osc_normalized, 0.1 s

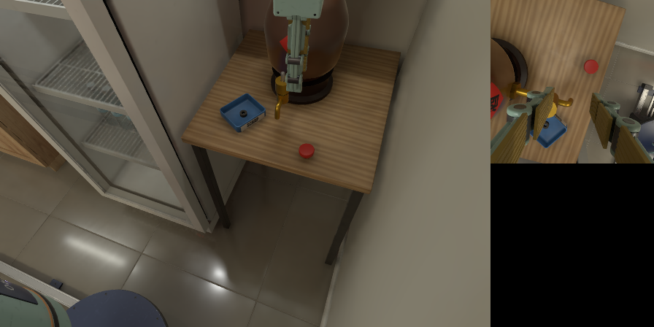R 754 -430 246, 1 1 -100, -99 -13 -1, 58. Base. Camera 207 -575 720, 49 28 -83, 37 -92 -9

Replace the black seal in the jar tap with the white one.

[-0.053, -0.057, -0.027, 0.007, 0.002, 0.229, 0.34, 0.000, 0.000, 0.000]
